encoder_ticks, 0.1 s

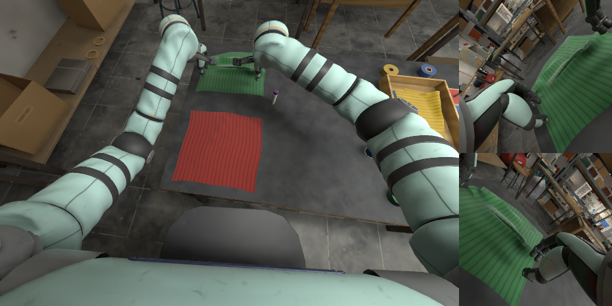R joints 74 29 -52 79 58 -95 92, 658 -64 47, 1 0 -100, 100 -9 1, 24, tips 13 21 104, 18 57 105, 3 57 105. L joints 57 13 -10 82 41 -100 50, 667 126 47, 1 0 -100, -100 9 -1, 23, tips 13 -21 104, 18 -58 105, 4 -57 105. Torso joints 151. Base. Camera 190 4 494, 35 3 -94, 5 -100 -1
2892,2376,1458,2949,2705,964,3095,24,13,21,104,18,57,105,3,57,105,2694,2201,1930,2976,2512,916,2614,23,13,-21,104,18,-58,105,4,-57,105,151,0,0,2048

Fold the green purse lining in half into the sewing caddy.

2870,2388,1460,3010,2717,924,3126,25,13,21,104,18,58,105,3,58,105,2655,2195,1936,3041,2518,871,2637,24,13,-21,104,18,-58,105,4,-57,105,151,0,0,2048
